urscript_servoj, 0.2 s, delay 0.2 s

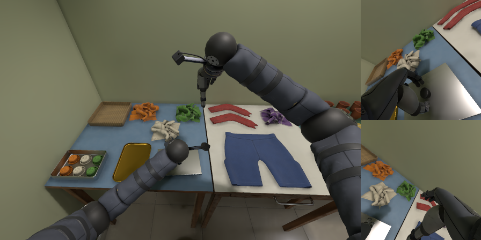R joints 82 24 -61 95 50 -98 57, 606 -76 323, 0 0 -100, 100 0 0, 96, tips 15 -12 123, 21 106 124, 4 106 125, -13 107 122, -28 104 102. L joints 29 7 -50 101 -5 -96 59, 513 14 46, 0 0 -100, -99 -17 0, 45, tips 15 -16 124, 24 -75 125, 6 -76 125, -10 -40 66, -21 -39 59. Torso joints 717. Base. Head 0 43. Camera 133 1 634, 73 1 -68, 1 -100 0
servoj([1.4299, 0.4163, -1.0671, 1.6556, 0.8711, -1.7168, 0.9997]) # right
rq_move(0) # right
set_thumb([0.015, -0.012, 0.123]) # right
set_index([0.021, 0.106, 0.124]) # right
set_middle([0.004, 0.106, 0.125]) # right
set_ring([-0.013, 0.107, 0.122]) # right
set_little([-0.028, 0.104, 0.102]) # right
servoj([0.5096, 0.1305, -0.8810, 1.7710, -0.0794, -1.6669, 1.0247]) # left
rq_move(135) # left
set_thumb([0.015, -0.016, 0.124]) # left
set_index([0.024, -0.075, 0.125]) # left
set_middle([0.006, -0.076, 0.125]) # left
set_ring([-0.010, -0.040, 0.066]) # left
set_little([-0.021, -0.039, 0.059]) # left
set_torso([0.717])
set_base([0.000, 0.000, 0.0000])
set_head([0.0085, 0.7537])

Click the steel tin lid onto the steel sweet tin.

servoj([0.5013, 0.1451, -0.9024, 1.7463, -0.0793, -1.6264, 1.0511]) # left
rq_move(157) # left
set_thumb([0.015, -0.022, 0.123]) # left
set_index([0.024, -0.072, 0.124]) # left
set_middle([0.006, -0.071, 0.124]) # left
set_ring([-0.010, -0.040, 0.063]) # left
set_little([-0.021, -0.039, 0.057]) # left
